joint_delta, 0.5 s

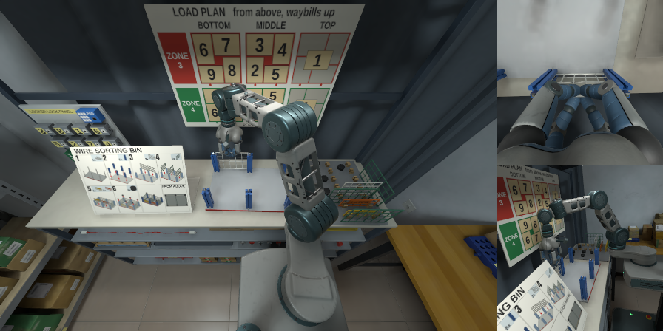R joints 3 -42 25 82 0 74 -6, 560 256 1009, 0 0 -100, 71 70 0, 5, tips 0 -11 157, 12 0 156, 0 13 157, -13 0 157. Torso joints 584. Base. Camera 18 165 1552, 65 1 -76, 2 -100 0

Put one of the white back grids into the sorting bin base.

R505494509519501471501501t500498500i502500500m500502500r498500500 B500500500
